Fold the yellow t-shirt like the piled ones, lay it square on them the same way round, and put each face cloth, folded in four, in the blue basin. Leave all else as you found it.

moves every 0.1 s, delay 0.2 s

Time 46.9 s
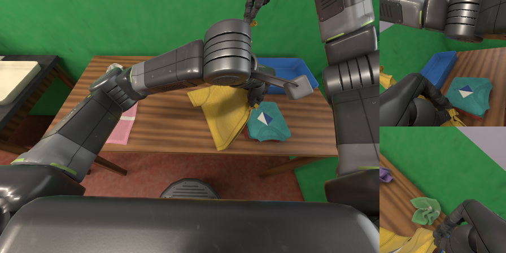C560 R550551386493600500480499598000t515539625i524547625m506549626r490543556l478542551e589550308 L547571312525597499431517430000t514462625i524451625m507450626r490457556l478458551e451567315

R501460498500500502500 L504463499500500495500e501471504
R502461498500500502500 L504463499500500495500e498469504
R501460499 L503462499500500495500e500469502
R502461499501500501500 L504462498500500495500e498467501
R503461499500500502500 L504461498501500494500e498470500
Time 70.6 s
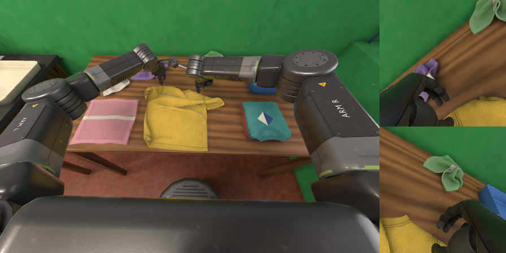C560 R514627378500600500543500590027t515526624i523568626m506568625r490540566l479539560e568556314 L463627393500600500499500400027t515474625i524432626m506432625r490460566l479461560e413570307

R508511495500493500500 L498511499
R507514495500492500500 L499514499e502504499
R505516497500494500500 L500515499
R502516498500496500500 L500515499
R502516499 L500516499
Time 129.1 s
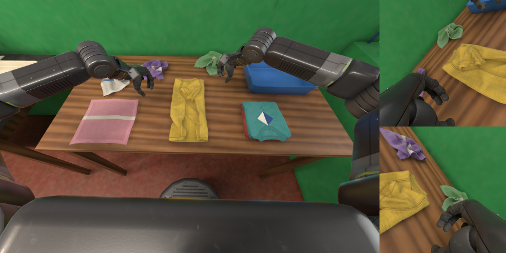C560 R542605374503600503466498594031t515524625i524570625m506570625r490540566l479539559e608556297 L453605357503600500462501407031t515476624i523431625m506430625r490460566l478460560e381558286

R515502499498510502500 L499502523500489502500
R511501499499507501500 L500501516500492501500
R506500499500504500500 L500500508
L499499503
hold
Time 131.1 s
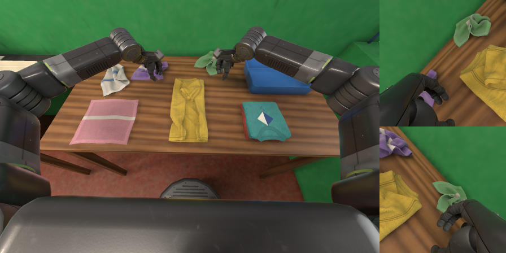C560 R535610387500600502473498596033t515523625i524571625m506570625r490540566l479539559e596558304 L463610384499600501471501404033t515477624i523430625m506429625r490460566l478460560e401560303

R471516527504493500500 L528517533504507500500
R473520525504494500500 L527520532504506500500
R477522522505494500500e462511510 L524522528505506500500
R480522519504495499500 L521522524505505500500
R486518515504496499500 L516519519504504500500
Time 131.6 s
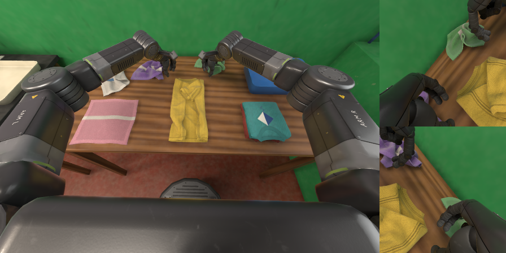C560 R521619401500600507461494592033t515523625i524571625m506570625r490540566l479539559e576564311 L477619401500600506459506409033t515477624i523430625m506429625r490460566l478460560e421566311

R489514509503497500500 L512514513503503500500
R495508504 L506507506
hold
L500499499
hold
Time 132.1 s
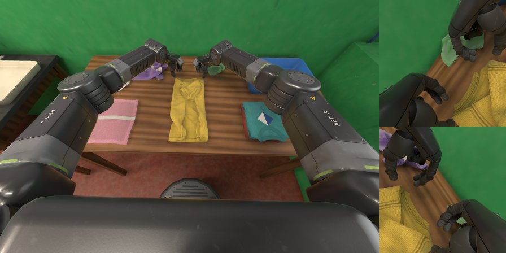C560 R516626406500599510457491590033t515523625i524571625m506570625r490540566l479539559e567567312 L481626407500599510455509411033t515477624i523430625m506429625r490460566l478460560e431569313

hold
R500501499499500500500 L501502499499500500500
R499504498497500500500 L502505499497500500500
R497509497495500500500 L504510499495500501500
R496514497494500500500 L504513499494500501500
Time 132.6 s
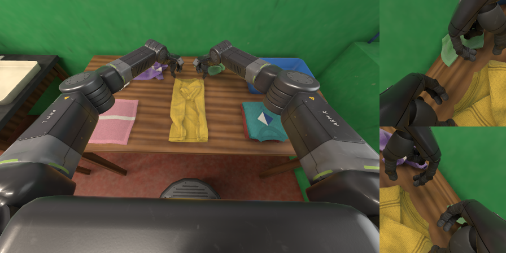C560 R516627406500600509457492590033t515523625i524571625m506570625r490540566l479539559e565568312 L482627407500600509455508411033t515477624i523430625m506429625r490460566l478460560e433570313

R497517497494500500500 L503516498494500500500
R499516498495500500500 L501516498495500500500
R500516498 L501516498
R500516497 L501515498
R500513497 L500513498
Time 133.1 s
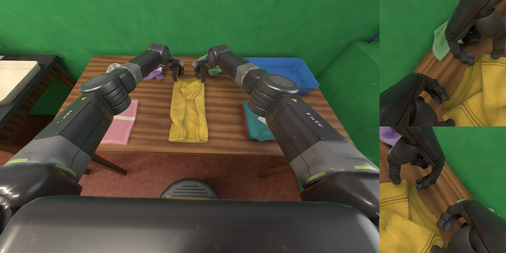C560 R515635405500600500457500590033t515523625i524571625m506570625r490540566l479539559e553571312 L483635407500600500455500411033t515477624i523430625m506429625r490460566l478460560e445571314

R500507498 L500508498
R500503498 L499503497
hold
hold
hold
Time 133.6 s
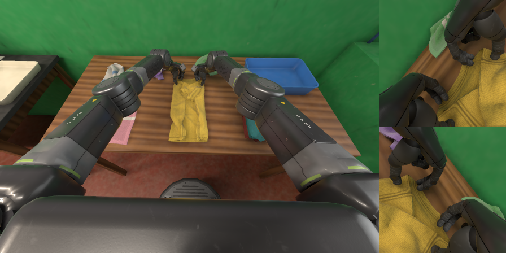C560 R515639406500600500457500590033t515523624i524571625m506570625r490540566l479539559e547572312 L483639407500600500455500411032t515477624i523430625m506429625r490460566l478460560e449573314

L500501499
hold
Rt501500500
hold
Rt501505500i500496500m500495500 Lt500496500i500504500m500504500
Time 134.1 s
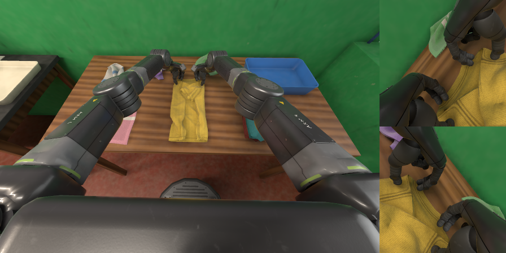C560 R515639406500600500457500590033t515523624i524571625m506570625r490540566l479539559e547572312 L483639408500600500455500411033t515477624i523430625m506429625r490460566l478460560e450573314

hold
Ri500495500 Lt500495500i500504500m500504500
Rt500505500i500495500m500495500 Lt500495500i500505500m500504500
Rt500505500i500495500m500495500 Lt500495500m500504500
Rt500506500i500495500m500495500 Lt500495500i500505500m500504500
R501502499t500506500i500495500m500495500 Lt500495500i500505500m500504500
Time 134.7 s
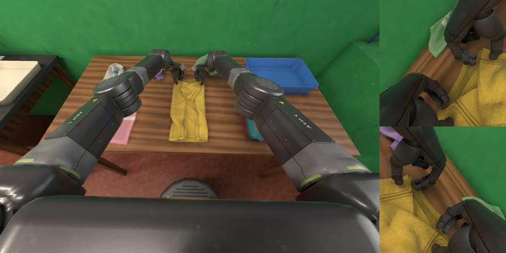C560 R515638406500600500457500590022t515526625i524564625m506563625r490540566l479539559e547572312 L483638408500600500455500411023t515473625i524436625m506435625r490460566l478460560e450573314

Rt501507500i500495500m500495500 Lt500494500i500505500m500504500
Rt501507499i500495500m500495500 Lt500494500i500505500m500504500
Rt501508499i500495500m500495500 Lt500493499i500505500m500505500
Rt500508499i500495500m500494500 Lt500493499i500505500m500505500
Rt500503500i500494500m500494500 Lt501493499i500506500m500505500
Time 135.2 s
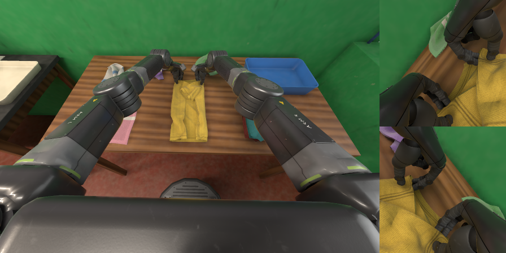C560 R515638406500600500457500590011t515531625i524557626m506557626r490540566l479539559e547572312 L483638408500600500455500411013t514469625i524442626m506440625r490460566l478460560e451572314

Rt500501499i500494499m500493499 Li500506500m500505500
Ri500494499m500492499 Lt501498500i500507499m500505500
Rt501509498i499497499m499495498 Li500507498m500506499
Rt502523493i497492497m499491494r500500497l500500498 Lt500499499m500507499
Rt504535485i496487493m498486490 Lm500507499
